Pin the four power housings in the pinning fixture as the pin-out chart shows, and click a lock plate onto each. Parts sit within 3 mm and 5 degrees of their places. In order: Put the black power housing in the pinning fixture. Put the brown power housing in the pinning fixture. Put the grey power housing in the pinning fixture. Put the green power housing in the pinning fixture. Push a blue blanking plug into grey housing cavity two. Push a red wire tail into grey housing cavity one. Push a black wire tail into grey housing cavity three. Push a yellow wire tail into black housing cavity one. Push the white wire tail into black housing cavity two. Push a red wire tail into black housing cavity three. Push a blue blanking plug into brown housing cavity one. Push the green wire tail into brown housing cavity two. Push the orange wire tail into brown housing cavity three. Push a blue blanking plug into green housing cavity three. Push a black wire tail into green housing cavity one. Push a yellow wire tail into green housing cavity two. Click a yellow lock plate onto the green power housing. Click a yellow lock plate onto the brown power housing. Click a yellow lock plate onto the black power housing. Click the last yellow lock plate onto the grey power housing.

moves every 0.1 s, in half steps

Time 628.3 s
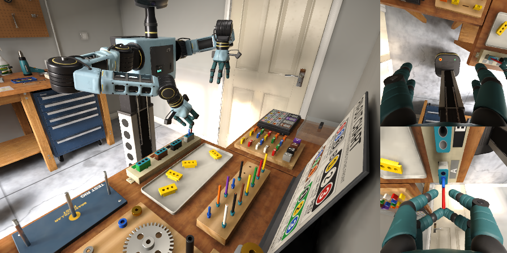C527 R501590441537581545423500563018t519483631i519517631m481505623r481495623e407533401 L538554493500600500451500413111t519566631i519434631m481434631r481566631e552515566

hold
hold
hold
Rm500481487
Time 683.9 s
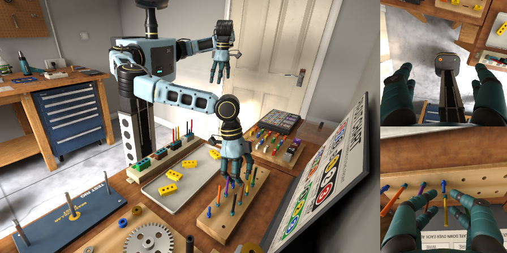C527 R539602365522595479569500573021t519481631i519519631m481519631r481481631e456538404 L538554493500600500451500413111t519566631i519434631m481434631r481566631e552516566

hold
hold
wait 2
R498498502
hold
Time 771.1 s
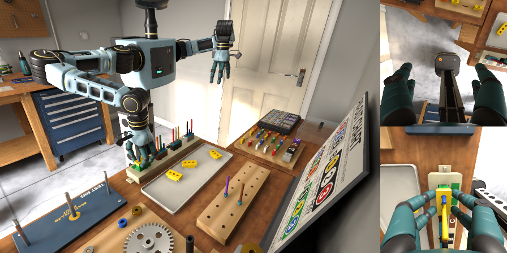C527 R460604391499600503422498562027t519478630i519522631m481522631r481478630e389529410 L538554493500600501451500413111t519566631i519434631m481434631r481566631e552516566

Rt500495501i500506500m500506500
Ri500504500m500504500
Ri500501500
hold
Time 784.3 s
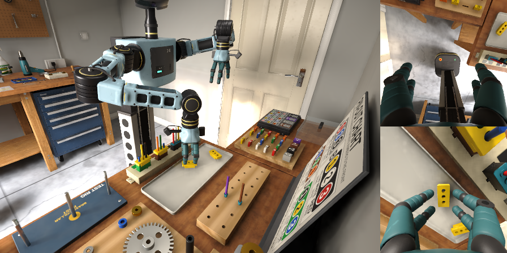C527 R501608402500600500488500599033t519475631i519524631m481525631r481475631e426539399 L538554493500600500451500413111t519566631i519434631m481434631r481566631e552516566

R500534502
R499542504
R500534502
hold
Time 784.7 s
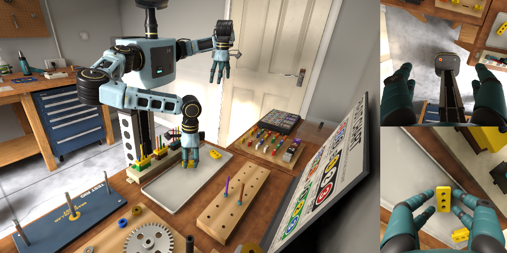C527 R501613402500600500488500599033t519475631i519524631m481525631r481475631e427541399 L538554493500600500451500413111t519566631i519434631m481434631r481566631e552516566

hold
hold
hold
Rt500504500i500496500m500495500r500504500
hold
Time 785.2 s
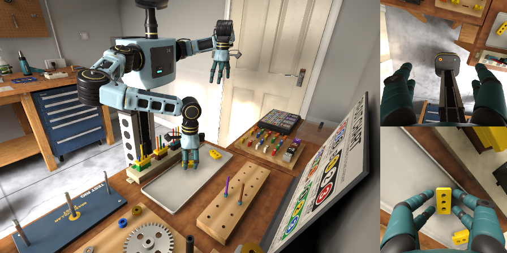C527 R501614402500600500488500599032t519476631i519524631m481524631r481476631e427541399 L538554493500600500451500413111t519566631i519434631m481434631r481566631e552516566

Rt500504500i500496500m500495500r500504500
Rt500504500i500496500m500495500r500504500
Rt500504500i500496500m500495500r500504500
Rt500502499i500496499m500495498r500504499
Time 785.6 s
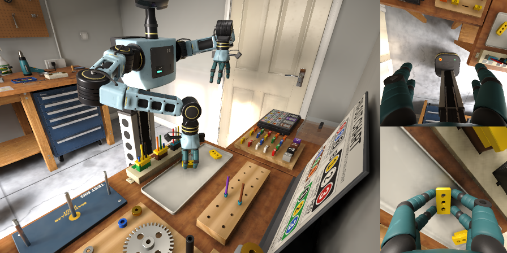C527 R501614402500600500488500599025t519480631i519521631m481520632r481479631e427541399 L538554493500600500451500413111t519566631i519434631m481434631r481566631e552516566

Rt500509497i500485495m500484494r500515495
Rt500516494i500474489m500474488r500525489
Rt500518493i500472487m500472487r500528487
Rm500473487
Ri500474487
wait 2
R499468504
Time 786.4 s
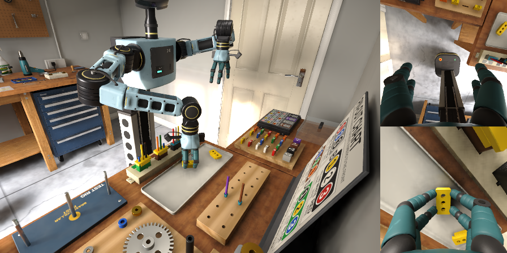C527 R501614402500600500488500599021t519481630i519518631m481518631r481481631e427541399 L538554493500600500451500413111t519566631i519434631m481434631r481566631e552516566

R499434506500496502500
R497396516500478500500
R494378527500458500500
R491382541500436500500e495464497
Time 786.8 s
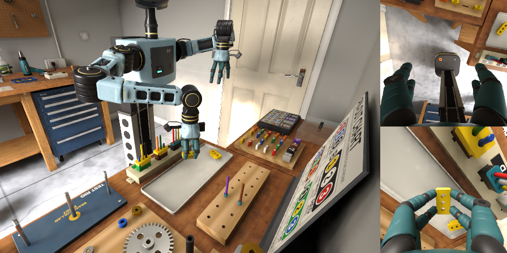C527 R501602403500600500480500598021t519481630i519518631m481518631r481481631e425538398 L538554493500600501451500413111t519566631i519434631m481434631r481566631e552516566

R491396551500420500500
R487410557500412502500
R480422563500412502500
R457440574500426502500
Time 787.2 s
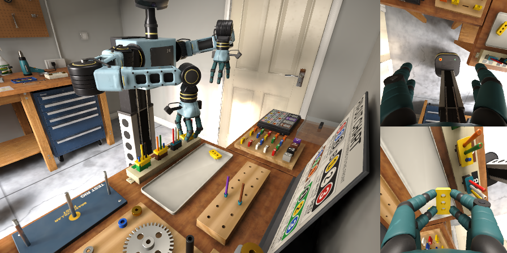C527 R500587411500600500440500580021t519481630i519518631m481518631r481481631e424534398 L538554493500600501451500413111t519566631i519434631m481434631r481566631e552516566

R435460582500446500500
R428488576502468500500
R437510560
R459516538
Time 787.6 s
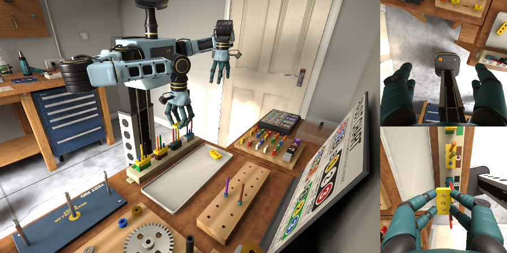C527 R490583423501600500423501564021t519481630i519518631m481518631r481481631e417532399 L538554493500600500451500413111t519566631i519434631m481434631r481566631e552516566

hold
R492506508
hold
hold
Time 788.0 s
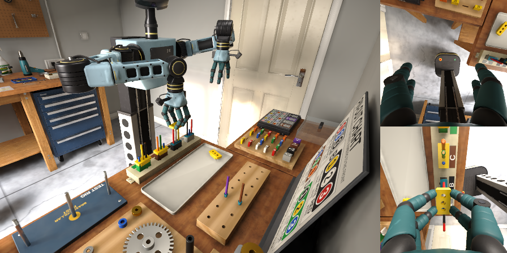C527 R488584425500600501423500564021t519481630i519518631m481518631r481481631e415533399 L538554493500600500451500413111t519566631i519434631m481434631r481566631e552516566

hold
hold
R497502503500498502500
R497504503
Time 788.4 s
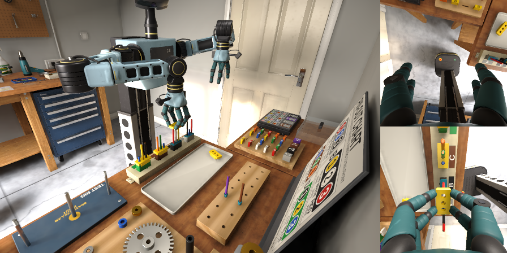C527 R487585425500600501423499563021t519481630i519518631m481518631r481481631e415533399 L538554493500600500451500413111t519566631i519434631m481434631r481566631e552516566

R497508503497498503500
R497512503498498502500
R497514503
R498514502
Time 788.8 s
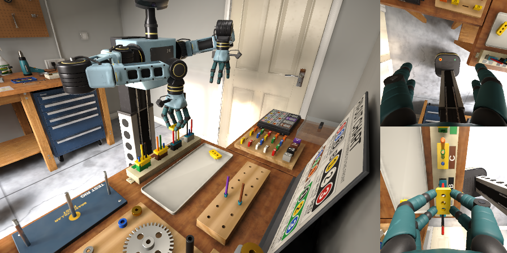C527 R487587425499600500422499562021t519481630i519518631m481518631r481481631e416533399 L538554493500600500451500413111t519566631i519434631m481434631r481566631e552516566

R500514502
R500512502
hold
hold
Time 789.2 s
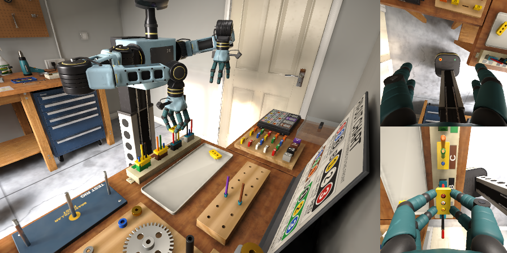C527 R487589425499600500422499562021t519481630i519518631m481518631r481481631e416534399 L538554493500600500451500413111t519566631i519434631m481434631r481566631e552516566

hold
R498502502
R498522502t500525488i500463478m500463478r500538477
R499544504t500527486i500460474m500460474r500541473
R499560504i500459473m500459473
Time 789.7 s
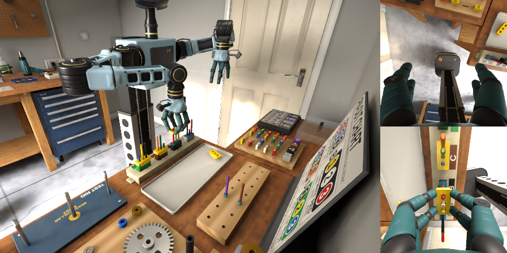C527 R487591425499600500422499562021t519482630i519518631m481518631r481481630e416534399 L538554493500600500451500413111t519566631i519434631m481434631r481566631e552516566

R499566504t500527486i500459472m500459472r500541473
R498558502
R498548502
R498538502
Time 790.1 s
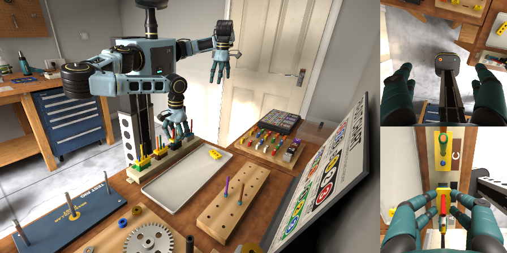C527 R487601425498600500422499562020t519482630i519518631m481518631r481481630e417537399 L538554493500600500451500413111t519566631i519434631m481434631r481566631e552516566

R499530504
R499524504
R499524504
hold
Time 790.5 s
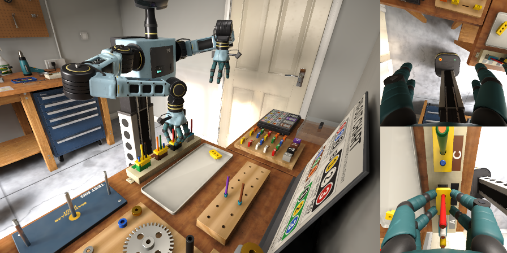C527 R487604425499600499422500562020t519482630i519518630m481518630r481481630e417537399 L538554493500600500451500413111t519566631i519434631m481434631r481566631e552516566

hold
hold
R500512502t500521490i500468482m500467481r500533482
R500504502t500508498i500488496m500488496r500512496
R500500502t500499500i500501500m500501500r500499500
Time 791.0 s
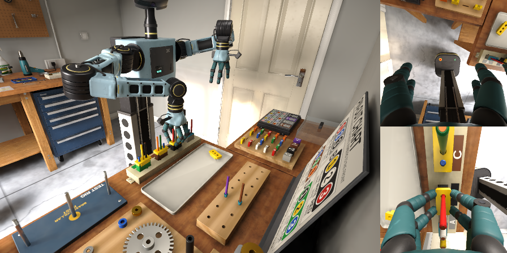C527 R487604425499600500422500562021t519481630i519518630m481518630r481481630e417537399 L538554493500600500451500413111t519566631i519434631m481434631r481566631e552516566

R499498504t500497500i500503500m500503500r500497500
R499496504t500495500i500504500m500504500r500496500
hold
Rt500498500
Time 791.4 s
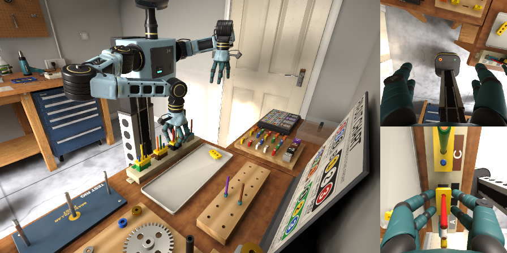C527 R487604425499600500422499562030t519476630i519522630m481522630r481477630e417538399 L538554493500600501451500413111t519566631i519434631m481434631r481566631e552516566

Ri500503500m500503500r500498500
R498498502t500499501m500504501r500498501
Rt500498501i500503500r500498500
R500494502i500500501m500500501r500500501
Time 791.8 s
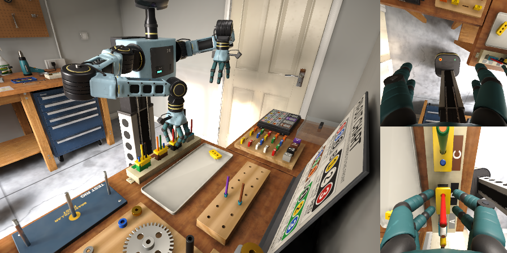C527 R487603425499600500422499562034t519475631i519525631m481525631r481475631e417537399 L538554493500600500451500413111t519566631i519434631m481434631r481566631e552516566

R500466502t499500500m500499500
R500428502
R500386502t500501500e498468498
R506364501500494500500
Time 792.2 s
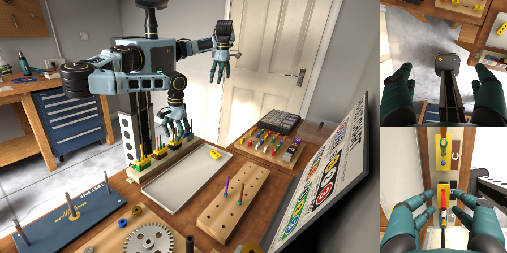C527 R487595425499600500422500562034t518475631i519525631m481525631r481475631e416535399 L538554493500600500451500413111t519566631i519434631m481434631r481566631e552516566

R533374497500470500500
R565404492500442500500
R593450486500420500500
R608490483500410500500
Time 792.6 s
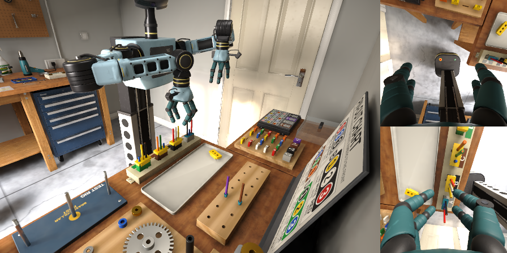C527 R495578423499600500410500543033t519475631i519525631m481524631r481475632e424532398 L538554493500600500451500413111t519566631i519434631m481434631r481566631e552515566

R615524483500404500500
R614546484500402500500e602514510
R614564484500402498500
R610576484500404498500
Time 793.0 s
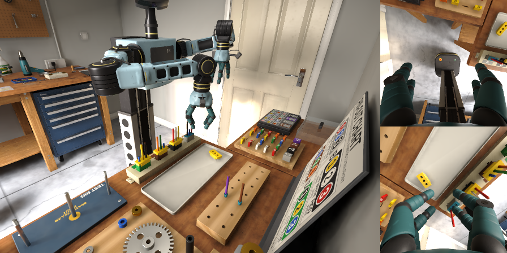C527 R513584420498600500400498492033t519475631i519524631m481524631r481475632e440534399 L538554493500600500451500413111t519566631i519434631m481434631r481566631e552516566

R598596485499416496500
R579612487499432496500
R551614493499454496500
R528602496498474498500
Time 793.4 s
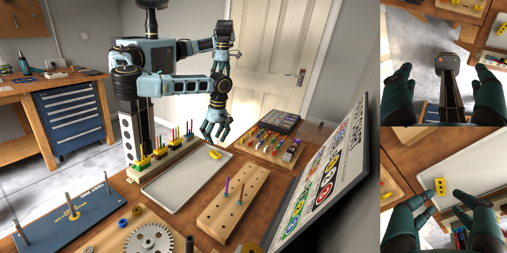C527 R527599418499600501411499454033t519475631i519524631m481524631r481475632e452539403 L538554493500600500451500413111t519566631i519434631m481434631r481566631e551516566

R511570498
hold
hold
hold
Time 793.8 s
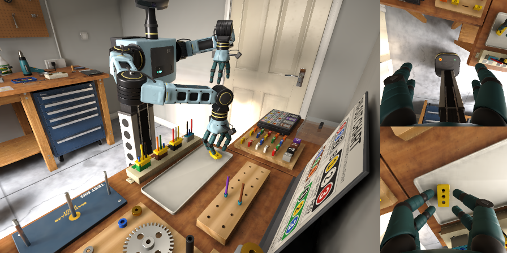C527 R528608418499600500414499450033t519475631i519524631m481524631r481475632e454543404 L538554493500600500451500413111t519566631i519434631m481434631r481566631e551516566

hold
hold
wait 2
R497522503
R497544503500498498500
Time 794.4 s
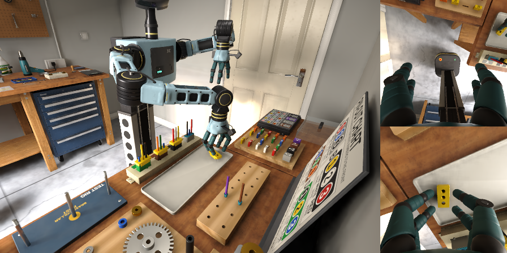C527 R528610418500600500414500450033t519475631i519524631m481524631r481475632e454543404 L538554493500600500451500413111t519566631i519434631m481434631r481566631e551516566

R497544503
hold
hold
hold
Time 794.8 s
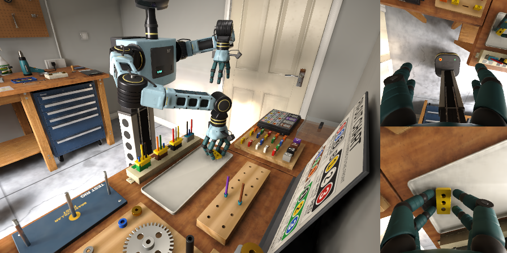C527 R528614418500600500414500449033t519475631i519524631m481524631r481475632e454545405 L538554493500600500451500413111t519566631i519434631m481434631r481566631e551516566

hold
Rt500504501i500494500m500495500r500506500
R500500502
Rt500505500i500494500m500495500r500506500
Rt500506500i500494500m500495500r500506500
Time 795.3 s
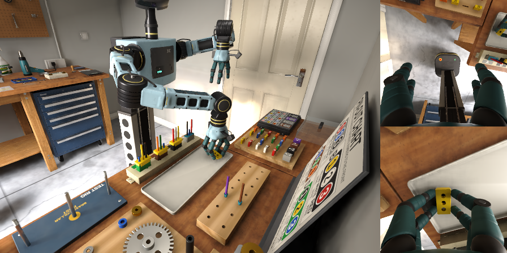C527 R528614418500600500414500449024t519479632i519520632m481521632r481480632e454545405 L538554493500600500451500413111t519566631i519434631m481434631r481566631e551516566

Rt500505499i500493498m500494499r500507498
Rt500511496i500482493m500483494r500518493
Rt500518492i500472486m500473487r500527486
Rt500519491i500470484m500470485r500529485
Ri500470485
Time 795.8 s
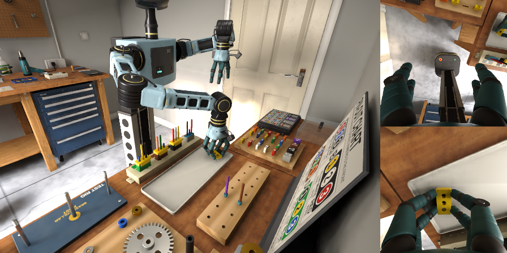C527 R528614418500600500414500449021t519481631i519519631m481519631r481482631e454545405 L538554493500600500451500413111t519566631i519434631m481434631r481566631e551516566

hold
Ri500471485
Rt500517493
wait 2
R497462503500502500500
R495426505500508500500
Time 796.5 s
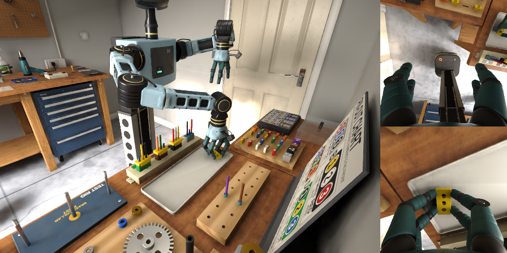C527 R528614418500600500414500449021t519481630i519519631m481519631r481482631e454545405 L538554493500600500451500413111t519566631i519434631m481434631r481566631e551516566

R485394513500530500500
R472386523500556500500
R462398533500580500500
R457416537500594502500
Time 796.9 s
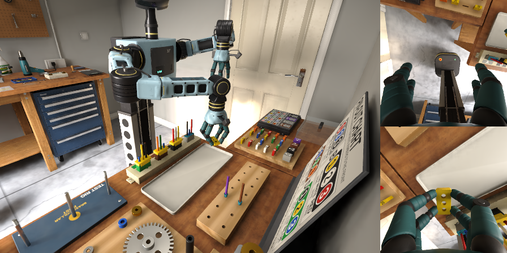C527 R525597421501600500405501470021t519481630i519519631m481519631r481482631e450539402 L538554493500600500451500413111t519566631i519434631m481434631r481566631e552516566

R454434541500600502500e479478491
R454442543502602502500e477478491
R452444542500602500500
R449448546502600500500
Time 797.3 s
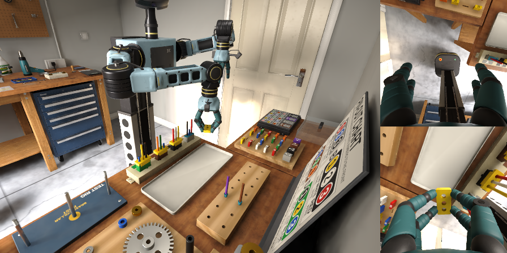C527 R518588427501600500403501523021t519481630i519519631m481519631r481482631e446536401 L538555493500600500451500413111t519566631i519434631m481434631r481566631e552516566

R430454558500588500500
R412470573502570502500
R412492573502544502500
R424512563
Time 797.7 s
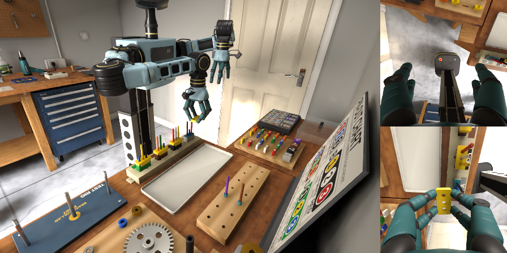C527 R507582436501600499420501560021t519481630i519519631m481519631r481482631e440534399 L538554493500600500451500413111t519566631i519434631m481434631r481566631e552516566

R452516542
R474512523
R490506510
hold
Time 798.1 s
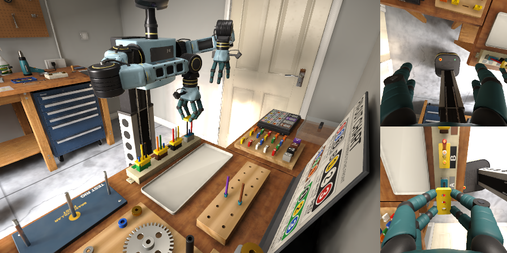C527 R501584441500600500423500563021t519481630i519519631m481519631r481482631e438535399 L538554493500600500451500413111t519566631i519434631m481434631r481566631e552516566

hold
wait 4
R500500502
hold
hold
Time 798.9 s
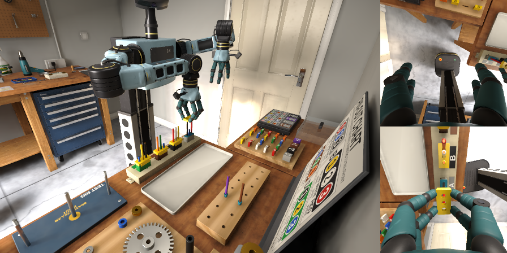C527 R501584441500600500423500563021t519481630i519519631m481519631r481482631e438535399 L538554493500600500451500413111t519566631i519434631m481434631r481566631e552516566

R498502502500502500500
R500504502504504499500
R500508500
R500510502
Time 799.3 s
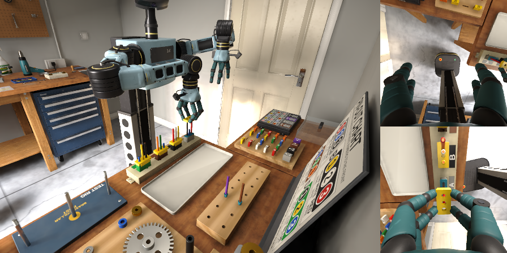C527 R501585441500600502424499564021t519481630i519519631m481519631r481482631e437536399 L538554493500600500451500413111t519566631i519434631m481434631r481566631e552516566

R500514502502502500500
R498514502
R498514502
R498514502
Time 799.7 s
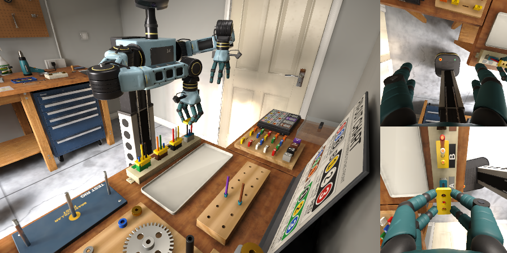C527 R501588441500600502424498565021t519481630i519519631m481519631r481482631e437537399 L538554493500600500451500413111t519566631i519434631m481434631r481566631e552516566

Rt500516494m500471485r500528486
hold
hold
hold
R500522502t500520492i500466481m500466481r500533482
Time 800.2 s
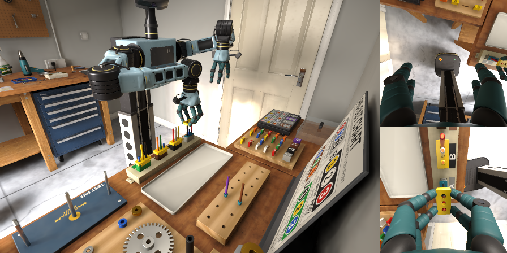C527 R501589441500600502424499565021t519481630i519518631m481519631r481482631e437537399 L538554493500600500451500413111t519566631i519434631m481434631r481566631e552516566

R500544502t500527487i500458471m500458472r500541473
R500562502t500528486i500457469m500457470r500542471
R498566502
R497560503
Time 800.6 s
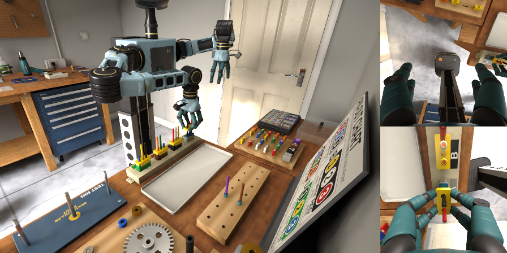C527 R501597441500600502424498565020t519481630i519518631m481519631r481482631e437540399 L538554493500600500451500413111t519566631i519434631m481434631r481566631e552516566

R497550503e502512502
R500538502
R500530502
R498524502
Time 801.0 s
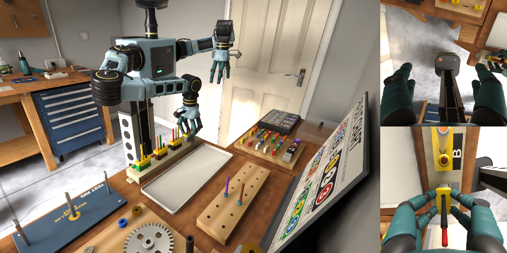C527 R501603441500600502424498565020t519482630i519518631m481519631r481482631e437542399 L538554493500600500451500413111t519566631i519434631m481434631r481566631e552515566

R498524502
Rt499529484i500458471m500458472
R498524500
hold
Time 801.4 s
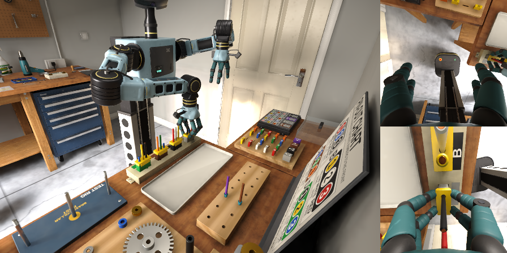C527 R501604441501600502424499565020t518482630i519518631m481519630r481482631e437542400 L538554493500600500451500413111t519566631i519434631m481434631r481566631e552516566

hold
R498512502t500522490i500466481m500466482r500534481
R498504502t500508498i500487496m500487496r500513496
R498500502t500499500i500501500m500501500r500499500
R498498502t500497500i500503500m500503500r500497500
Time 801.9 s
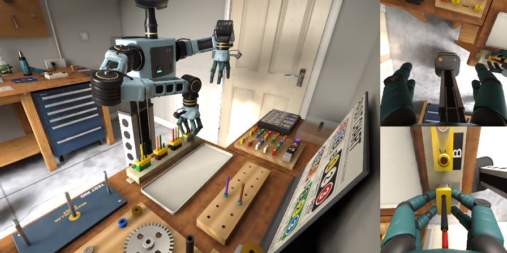C527 R501604441500600502424499565024t518480630i519520631m481521631r481481631e437542400 L538555493500600500451500413111t519566631i519434631m481434631r481566631e552516566

R498498502t500495500i500504500m500504500r500495500
Rt500493501i500506500m500505500r500492500
Ri500506500m500505500
Rt500497501i500504500m500503500r500496500
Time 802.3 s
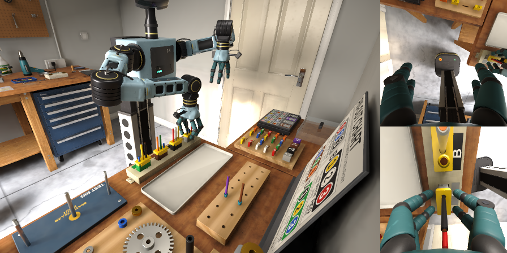C527 R501604441500600502424499565036t518474631i519526631m481526631r481474631e437542399 L538554493500600500451500413111t519566631i519434631m481434631r481566631e552516566

Ri500501500
hold
R500492502t500494500i500506500m500506500r500494500
R500464502t500484500i500516500m500516500r500484500
R498428502
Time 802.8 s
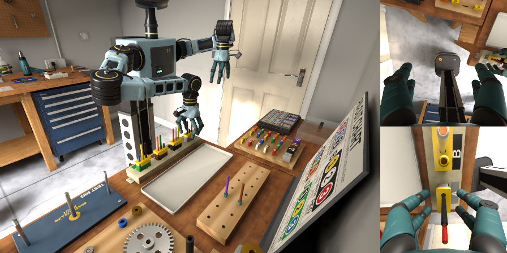C527 R501601441500600502424499565055t518464631i519535631m481535631r481465631e437541399 L538554493500600500451500413111t519566631i519434631m481434631r481566631e552515566

R498388500
R493360496
R480354479
R464362461
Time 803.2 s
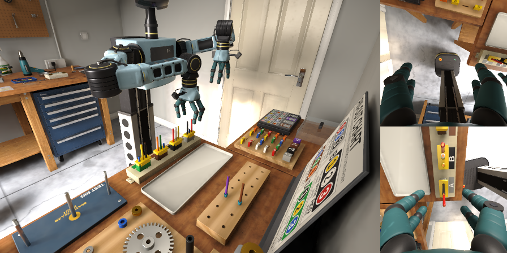C527 R500581439501600502424499565069t518457631i519542631m481542631r481458631e436535399 L538554493500600500451500413111t519566631i519434631m481434631r481566631e552515566

R454388451
R453414453
R465448465
hold
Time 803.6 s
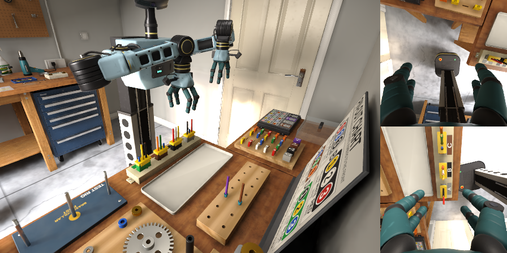C527 R493568432501600502424499565069t518457631i519542631m481542631r481458631e427530398 L538554493500600500451500413111t519566631i519434631m481434631r481566631e552515566

hold
R498496500
hold
hold
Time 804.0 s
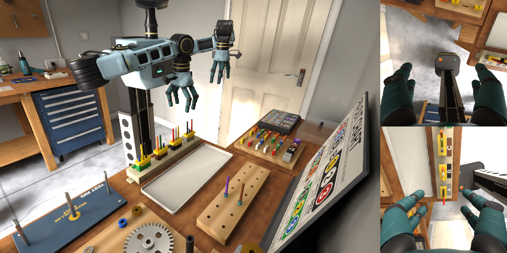C527 R493567432500600502424498565069t518457631i519542631m481542631r481458631e426530398 L538554493500600500451500413111t519566631i519434631m481434631r481566631e552515566

hold
hold
hold
hold
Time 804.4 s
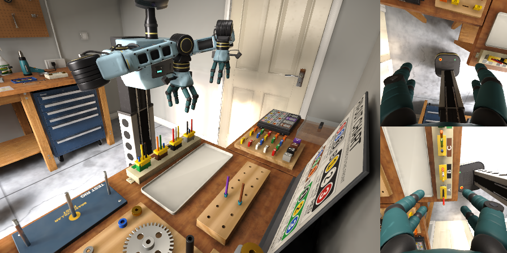C527 R493567432500600502424499565069t518457631i519542631m481542631r481458631e426530398 L538554493500600500451500413111t519566631i519434631m481434631r481566631e552515566

hold
